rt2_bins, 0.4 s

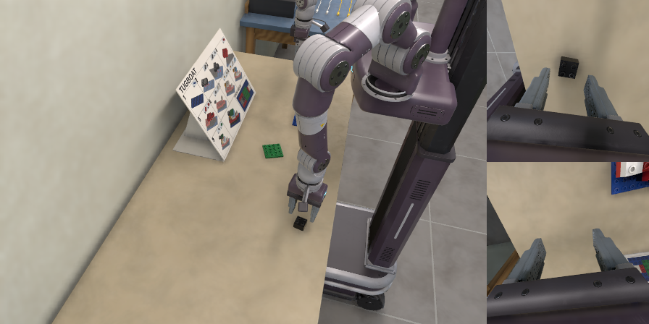R 352 -366 133, -1 1 -100, 0 100 1, 72. L 203 379 63, 0 -1 -100, 98 -19 0, 53. Base. Camera 195 1092 954, 18 -68 -71, -96 -27 2

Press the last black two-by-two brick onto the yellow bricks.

0 128 128 128 128 128 128 58 128 129 128 128 128 128 110 128 128 128
